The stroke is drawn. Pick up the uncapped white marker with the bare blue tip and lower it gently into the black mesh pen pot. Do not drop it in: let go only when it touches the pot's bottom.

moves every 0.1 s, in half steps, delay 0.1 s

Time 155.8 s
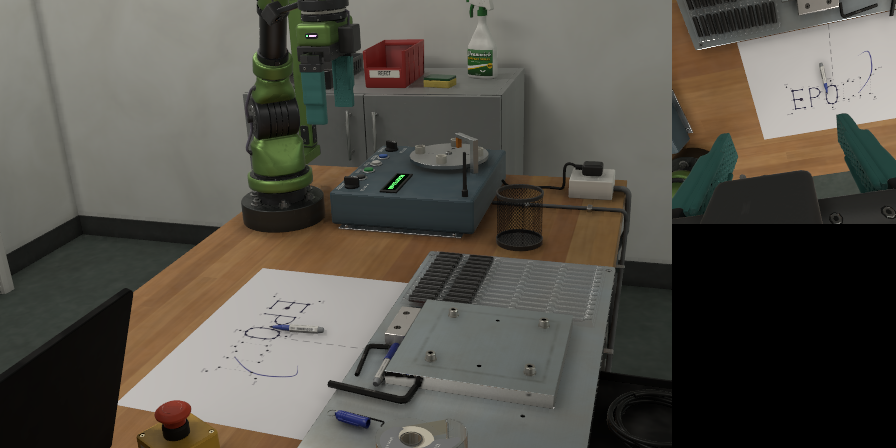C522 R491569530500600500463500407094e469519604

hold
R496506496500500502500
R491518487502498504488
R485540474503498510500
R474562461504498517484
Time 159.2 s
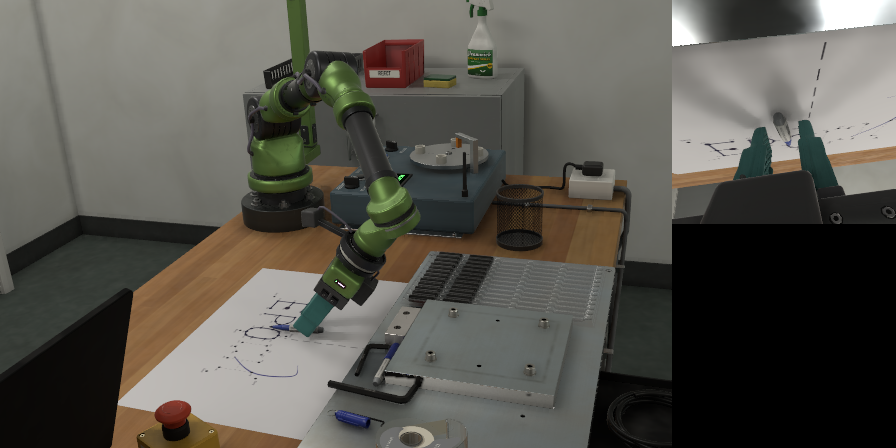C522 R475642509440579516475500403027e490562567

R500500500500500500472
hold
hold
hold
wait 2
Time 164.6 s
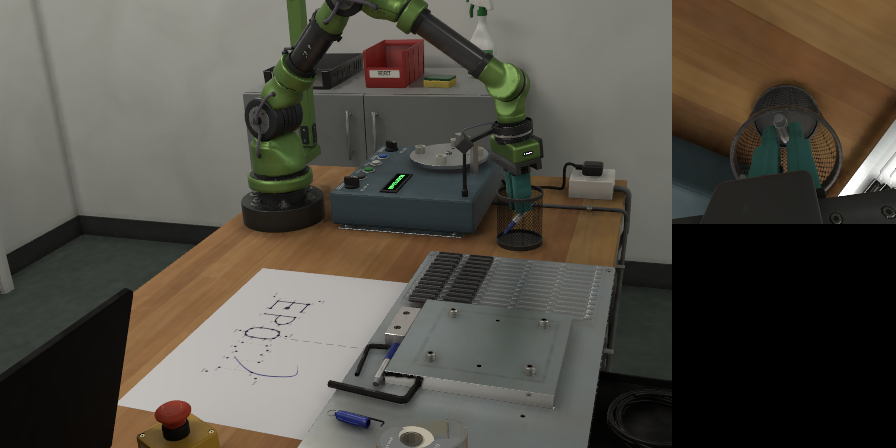C522 R570630580511599503526500404010e501533602

R500512500
R500510500
R500508500
hold
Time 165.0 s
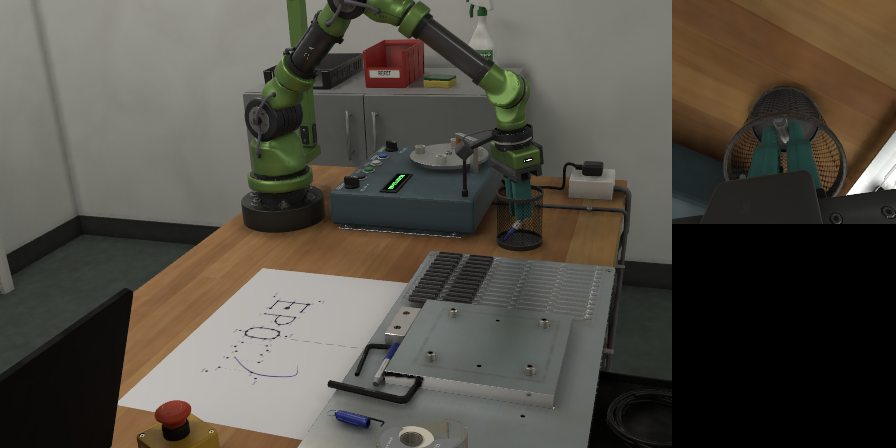C522 R570633580511599503526500404010e502534601

R500504500
hold
hold
hold
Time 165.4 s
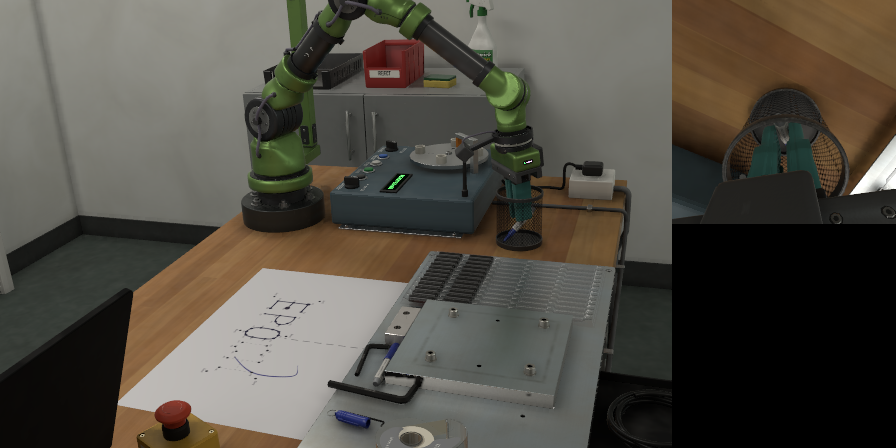C522 R570634580511599503526500404010e502534601

hold
R500504500
hold
R500504500
hold
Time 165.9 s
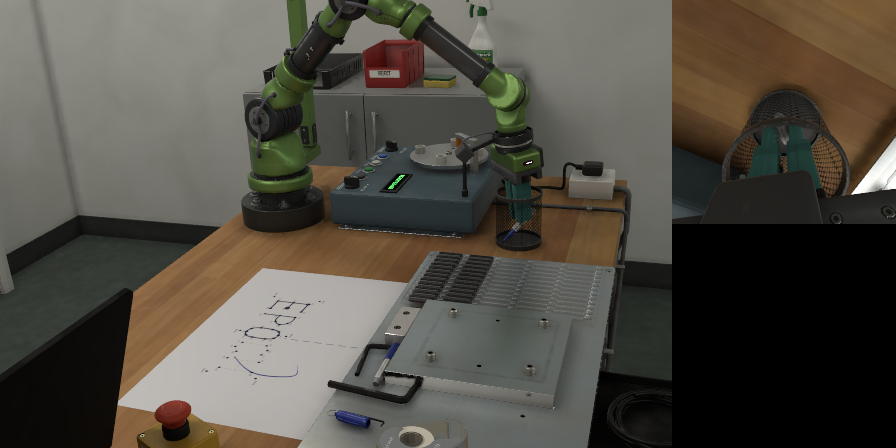C522 R570634580511599503526500404010e502534601

hold
R498502500500500500514
R498502500500500500507
hold
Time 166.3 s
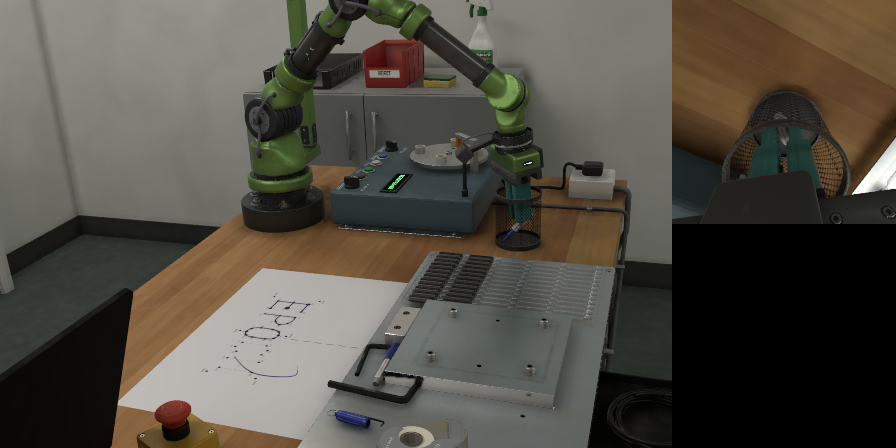C522 R570634580511599503526500404010e503534601

R500500500
hold
hold
R502498500
R502490500
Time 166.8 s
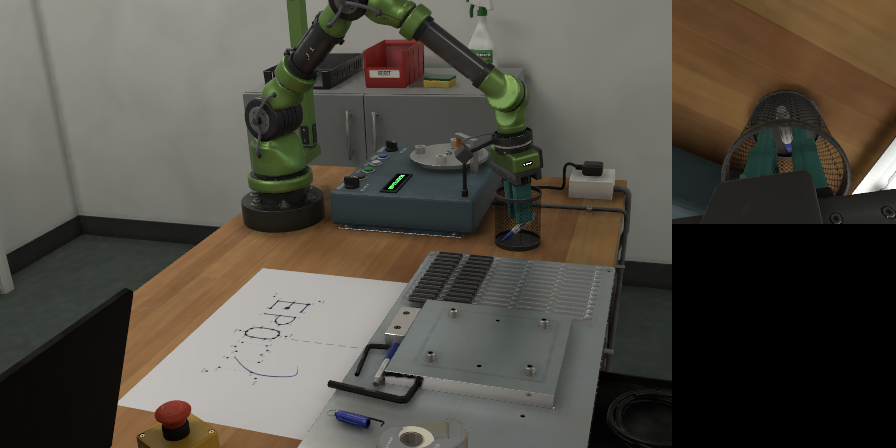C522 R570634580511599503526500404017e502534601

R500480500
R500462500
R500446500
R500430500
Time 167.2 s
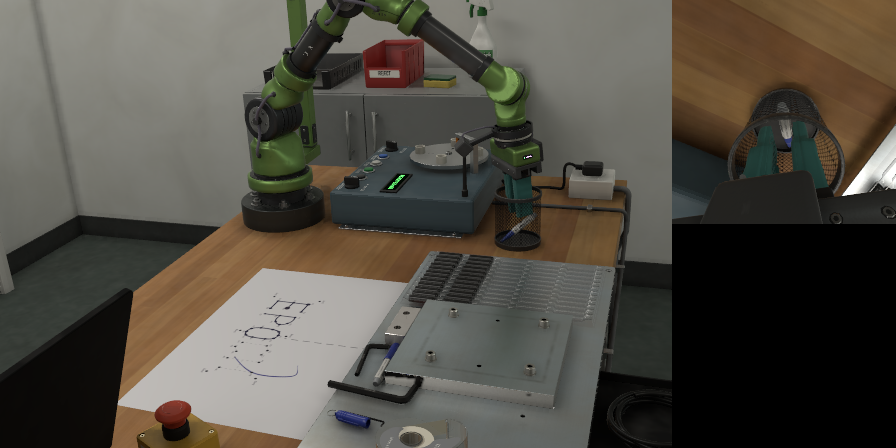C522 R570630580511599503526500404017e501533602

R500422500500500500540
R500418500502500500540
R502418500502500500540
R502420500500498500540
